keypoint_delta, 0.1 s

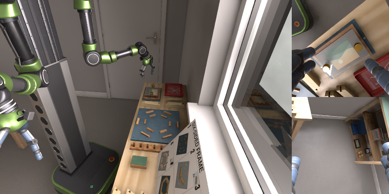R -370 405 298, 28 68 -68, -24 -63 -74, 126, tips 0 -75 146, 12 74 147, -12 74 147. L 15 555 1226, -1 100 0, 76 1 65, 79, tips 0 48 145, 12 -48 147, -12 -48 146. Base. Camera 722, 0 53 85, 100 0 0

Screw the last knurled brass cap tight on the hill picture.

done
